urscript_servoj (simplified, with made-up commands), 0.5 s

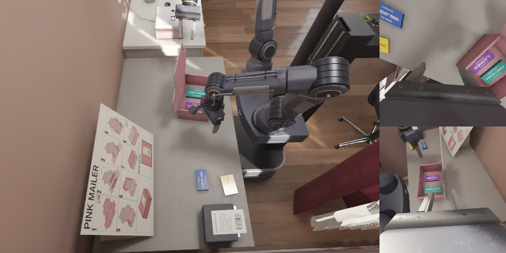R joints -18 11 -21 87 29 78 -88, 461 -143 258, 13 70 -70, 98 -18 0, 44. L joints -13 5 -5 110 -21 69 38, 374 229 119, 1 0 -100, 38 -93 0, 85. Torso joints 365. Base. Camera 484 699 878, -3 -51 -86, -100 4 1
right: servoj([-0.3148, 0.1877, -0.3623, 1.5103, 0.5125, 1.3528, -1.5387])
right: rq_move(152)
left: servoj([-0.2252, 0.0945, -0.0878, 1.9162, -0.3654, 1.1964, 0.6686])
left: rq_move(57)
set_torso([0.365])
set_base([0.000, 0.000, 0.0000])

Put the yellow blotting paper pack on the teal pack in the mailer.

right: servoj([-0.3151, 0.1882, -0.3623, 1.5100, 0.5118, 1.3519, -1.5381])
left: servoj([-0.0138, -0.0379, -0.2941, 1.8933, -0.3749, 1.2078, 0.9935])
set_base([0.000, 0.000, 0.0002])
